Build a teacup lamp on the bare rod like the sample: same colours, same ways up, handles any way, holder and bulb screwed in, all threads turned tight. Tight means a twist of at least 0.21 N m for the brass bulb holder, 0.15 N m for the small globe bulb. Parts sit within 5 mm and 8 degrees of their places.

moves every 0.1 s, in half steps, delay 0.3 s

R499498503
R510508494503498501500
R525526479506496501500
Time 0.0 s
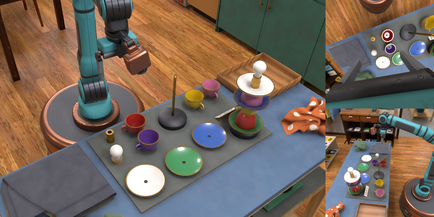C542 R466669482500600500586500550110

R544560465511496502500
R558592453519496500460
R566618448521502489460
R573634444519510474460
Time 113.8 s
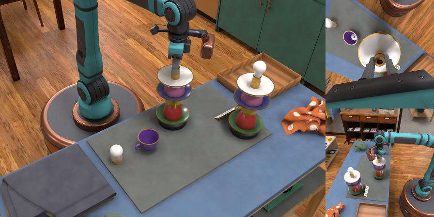C542 R512686511499600500520500598028

R498498501500636500500
R498498501500638500500
R498498501500638500500
R498498501500636500500
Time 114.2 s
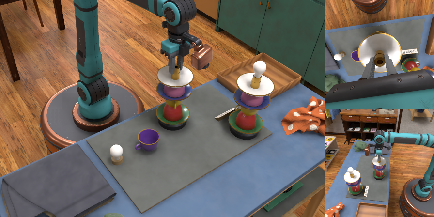C542 R512686511500600500581500559028

R498498501500620500500
R498498501498592501500
R498498501498568501500
R498498501500554500500
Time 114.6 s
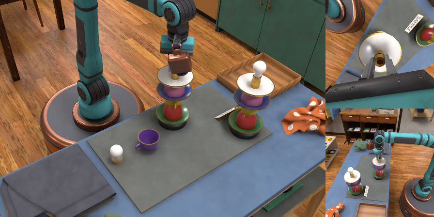C542 R512686511500600501599500483028

R498498501500548500500
R498498501500546500500
R498498501500550500500
R498498501500576500500
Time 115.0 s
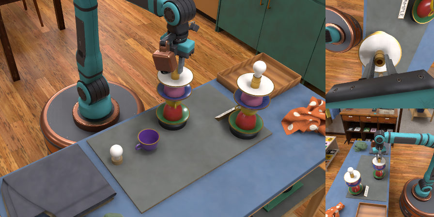C542 R512686511500600500583500444028

R498498501500604500500
R498498501500624500500
R498498501500634500500
R498498501500636500500
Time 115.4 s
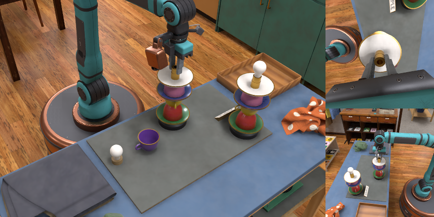C542 R512686511500600500558500419028

R498498501500636500500
R498498501500616500500
R498498501500576500500
hold
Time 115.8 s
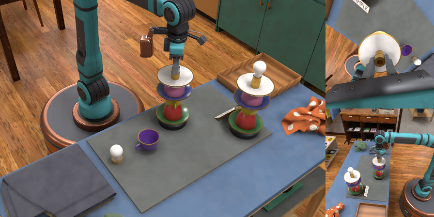C542 R512686511500600500484500401028

hold
hold
hold
R498498501500500500510
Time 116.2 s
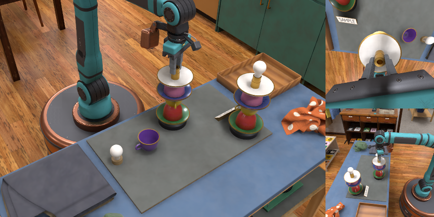C542 R512686511500600500445500416028

R498498501500500500509
hold
hold
R498498501500494500500
R498498501500460500500
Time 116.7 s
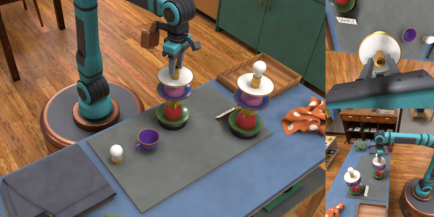C542 R512686511500600500445500417037

R498498501500418500500
R498496501500386500500
R497496502500372500500
R498498504500368500500
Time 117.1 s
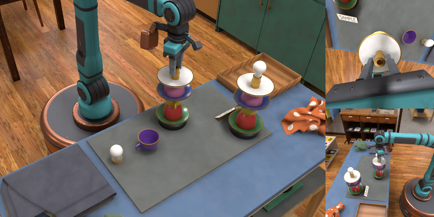C542 R512686511500600500455500411037

R498498504500366500500
R498498501500366500500
R498498501499366498500
R498498501499366498500
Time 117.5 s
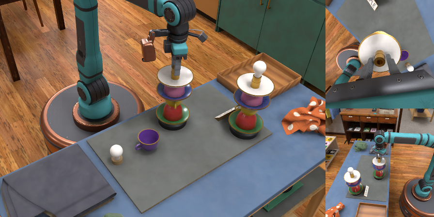C542 R512686511500600501527501404037

R498498501499366498500
R498496501500368500500
R498498501500368500500
R498498501500366500500
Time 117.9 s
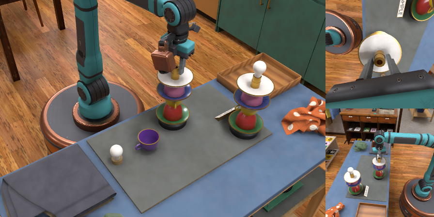C542 R512686511500600500587500451037

R497498502499366498500
R497496502499366498500
R497496502500372500500
R498498501500406500500
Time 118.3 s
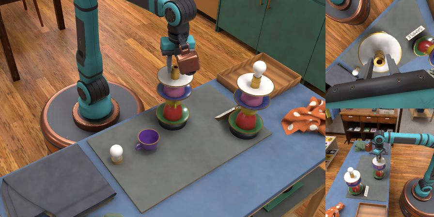C542 R512686511499600500596501527037

R498498501500448500463
R498498501
hold
hold
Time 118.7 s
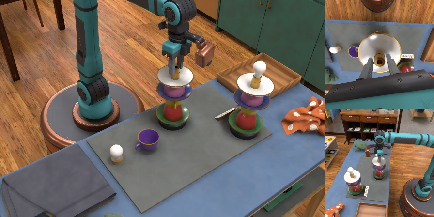C542 R512686511499600500559501581037

R498498501502506499500
R498498501502542499500
R498498501500584500500
R498498501500618500500
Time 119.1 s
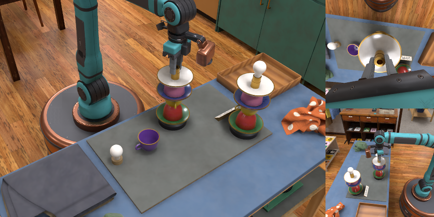C542 R512686511500600500555501583028

R498498501500632500500
R498498501500636500500
R498498501500636500500
R498498501500630500500
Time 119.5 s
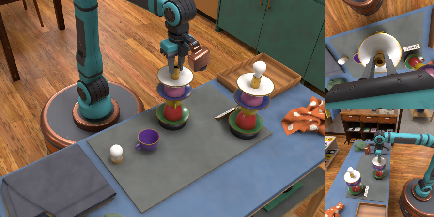C542 R512686511500600500588500548028

R498498501500618500500
R498498501500602500500
R498498501500588500500
R498498501500574500500
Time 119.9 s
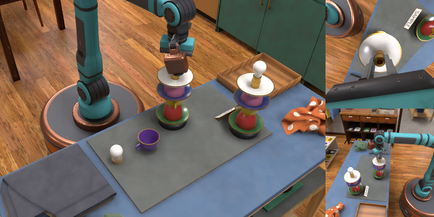C542 R512686511500600500596500472028

R498498501500564500500
R498498501500558500500
R498498501500554500500
R498498501500546500500
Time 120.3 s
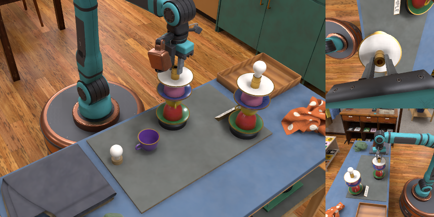C542 R512686511500600500571500429028

R498498501500536500500
R498498501500494500500
hold
hold
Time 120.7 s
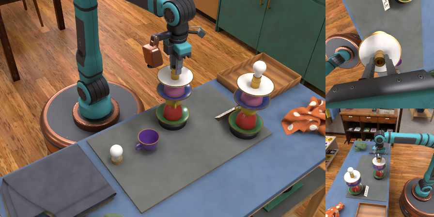C542 R512687511500600500547500412028

hold
hold
R498498501500508500500
R498498501500514500500
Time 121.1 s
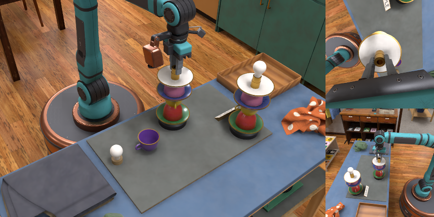C542 R512687511500600500551500414028

R498498501500516500500
hold
hold
hold
hold
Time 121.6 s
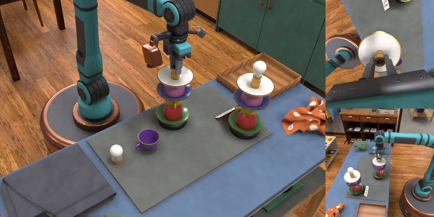C542 R512687511500600500547500412027

R498498501500502500516
R498494501
R494470499500500500500
R487450491499494498500
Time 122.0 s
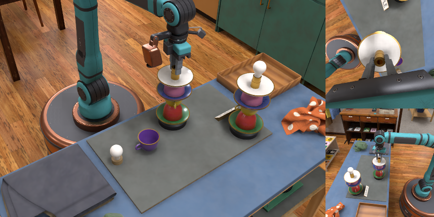C542 R512687511500600500546500411029

R459456462496474498500
R427482430495452496523
R405520407494436499500
R395548399496428500500
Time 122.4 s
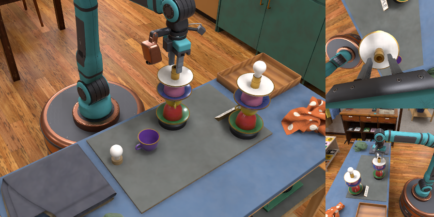C542 R511682510501600500548500412043

R396570396497424502500
R397582398497422502500
R398588399497420502500
R400592400497420502500
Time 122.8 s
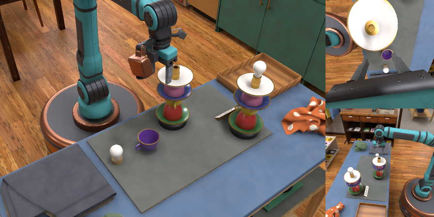C542 R496685494502600499576498435066

R402596402498418504500
R407600403498418504500
R414598410499422503500
R424594418499428503500
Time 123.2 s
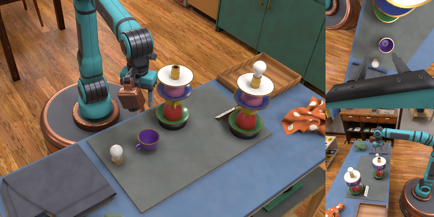C542 R480700477502600499597498476066

R442576435501444502500
R461554454501462502500
R479530475501478502500
R490516488
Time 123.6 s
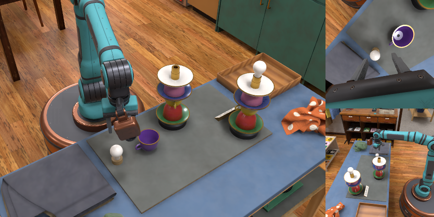C542 R466717462501600499598499521066

hold
R498500501
hold
hold
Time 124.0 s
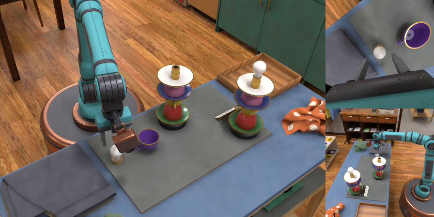C542 R462723457500600500594499534066

hold
hold
hold
R502496503
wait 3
R502520503
R502540503
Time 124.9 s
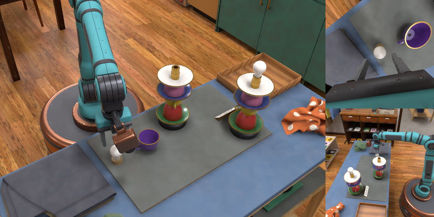C542 R462723457500600500594500534066

R502558503500498500500
R501560502
R499552503
R499542503
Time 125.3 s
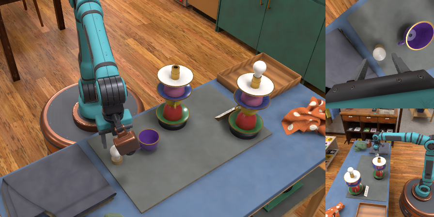C542 R462727457500600500594500534066

R499524503
R501512502
hold
hold
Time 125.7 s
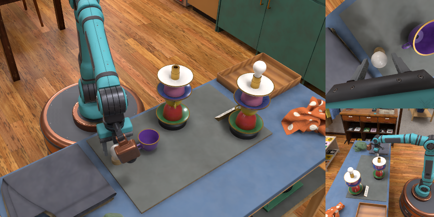C542 R462736457500600500594500535066

R499498503500500500473
hold
hold
hold
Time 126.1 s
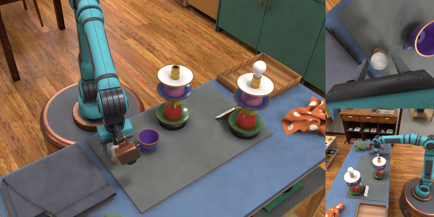C542 R462737457500600500594500535065

R501492502
R501472502
R501448502
R499436503
R499438503
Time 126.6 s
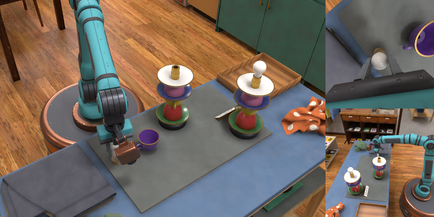C542 R462737457500600500594500535043

R499458503
hold
R501490502
hold
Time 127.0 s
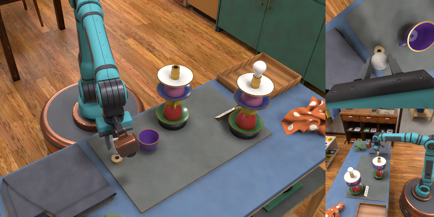C542 R462727457500600500594500535043

hold
hold
R511482514500486500500
R526464529500470500500
R543438549500448500500
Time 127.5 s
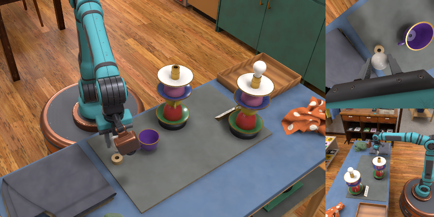C542 R462726457500600500594500535043

R553420561497432499500
R562406567497422499500
R564398571497416499500
R567396571497414499500
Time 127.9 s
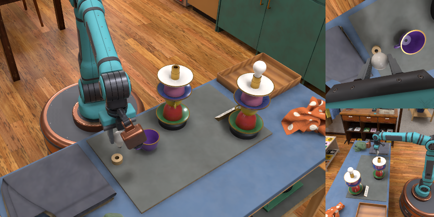C542 R466721461500600500588500548043

R565398572497414499500
R565398572497414499500
R565398572497414499500
R567400571497414499500
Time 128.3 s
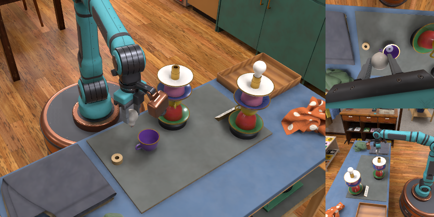C542 R476705472500600498556501583043

R568402573497414499500
R566406574497414499500
R567410576498414501500
R571416578498414501500
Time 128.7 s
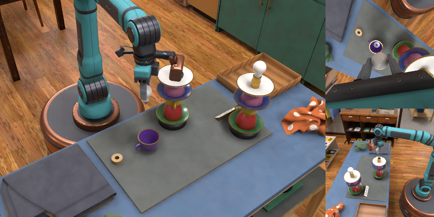C542 R488688484501600496508503600043

R572426580499414503500
R569450579502418503500
R563476573506424506500
R547504555506444506500
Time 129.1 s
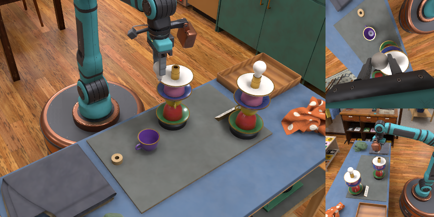C542 R499673496503600496458505591043

R531520537506464506500
R513522520504482502500
R505514511503490501500
hold
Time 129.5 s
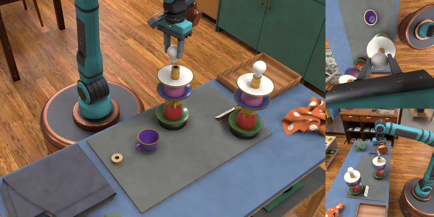C542 R510667509501600498423502564043

hold
hold
hold
hold
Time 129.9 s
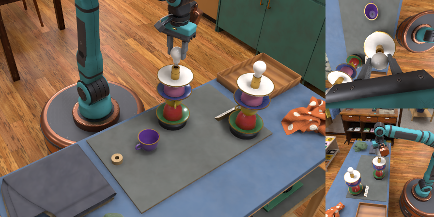C542 R512671511500600500418500557043

hold
hold
R496498500
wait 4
R498500501
R497504499
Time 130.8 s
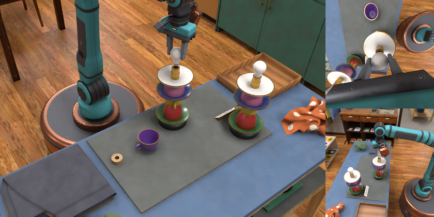C542 R512671511500600500418500557043

R496508500
R496510500
R497508502
R498508501
R498508501
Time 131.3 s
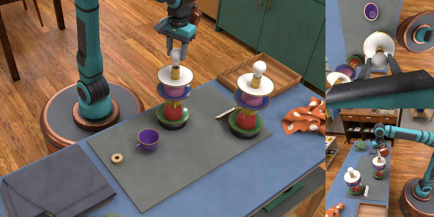C542 R512672511500600500418500557043

R498510501
hold
R497498502
hold
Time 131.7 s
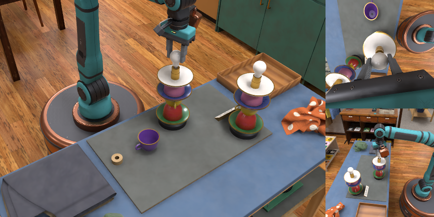C542 R512674511500600500418500557043

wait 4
R496498500498546501500
R496498500498592501500
R497498502500626500500
R497498502500636500500
R497498502500638500500
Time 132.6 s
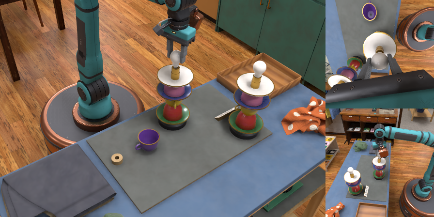C542 R512674511500600500421500561043

R497498502500638500500
R496498500500618500500
R496498500500588500500
R496498500500564500500
